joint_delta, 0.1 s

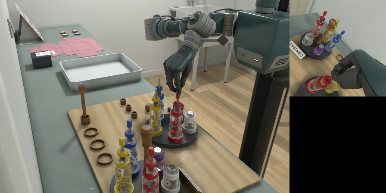R joints 86 20 -75 114 55 -95 73, 483 90 235, 2 1 -100, 97 25 2, 0, tips 15 47 123, 24 52 126, 5 52 125, -10 43 57, -22 41 52. Torso joints 623. Base. Camera 930 747 621, -39 -79 -47, -90 44 0

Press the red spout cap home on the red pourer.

R500498500496508494496500t501510496i498493497m500493498r500500500l500501499 T499 B500500500
